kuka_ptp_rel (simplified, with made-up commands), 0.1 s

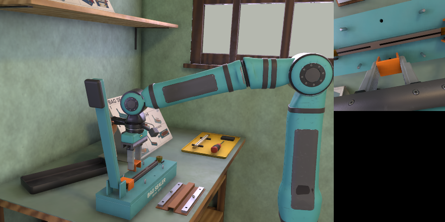R joints -28 -3 111 0 72 11, 546 256 889, 0 0 -100, -29 96 -1, 41. Camera -184 1004 1305, 61 -77 -21, -78 -63 3

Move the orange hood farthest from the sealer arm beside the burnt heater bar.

PTP_REL {A1 -0.03, A2 0.03, A3 0.16, A4 0.00, A5 -0.20, A6 0.03}
GRIP(31.1)
